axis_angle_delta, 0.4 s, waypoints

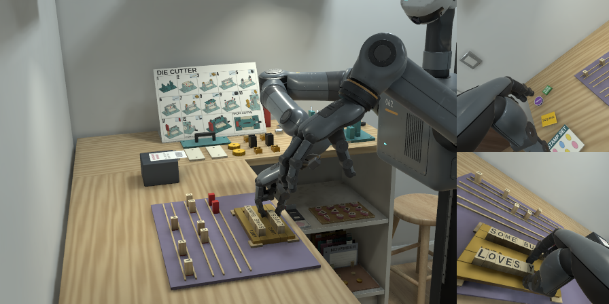R 449 -78 862, 5 1 -100, 94 -35 4, 9, tips 16 29 124, 25 63 125, 6 44 67, -13 41 59. L 504 337 1110, 0 0 -100, -100 0 0, 96, tips 17 13 122, 29 -106 123, 6 -107 125, -18 -107 121. Camera 875 1169 1449, -24 -92 -31, -96 26 -4

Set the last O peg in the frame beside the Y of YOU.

right position: 0.0 0.0 1.3; gripper: 1.2; thumb: 0.0 -0.1 0.0; index: 0.0 0.3 0.0; middle: 0.0 0.0 0.7; ring: 0.0 -0.1 0.7
left position: 0.0 0.0 0.0
